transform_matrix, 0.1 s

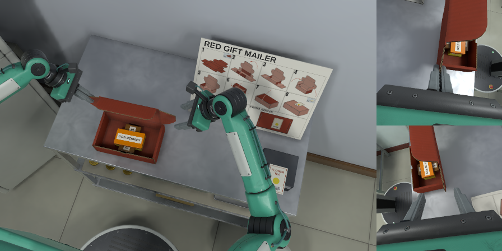R 600 -71 203, -8 63 -77, 100 5 -6, 60. L 584 245 155, 3 -60 -80, -100 -6 1, 2. Base. Camera 205 -214 1263, 33 10 -94, 31 -95 1
right matrix: -0.003 0.997 -0.080 0.600 0.776 0.053 0.628 -0.071 0.630 -0.060 -0.774 0.203; gripper: 0.060
left matrix: 0.056 -0.998 0.026 0.584 -0.798 -0.061 -0.599 0.245 0.600 0.013 -0.800 0.155; gripper: 0.002
base: 0.000 0.000 0.000

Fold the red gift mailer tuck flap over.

right matrix: -0.032 0.997 -0.072 0.601 0.800 0.069 0.596 -0.042 0.599 -0.038 -0.800 0.174
left matrix: 0.057 -0.998 0.025 0.584 -0.796 -0.060 -0.602 0.245 0.602 0.014 -0.798 0.155; gripper: 0.000
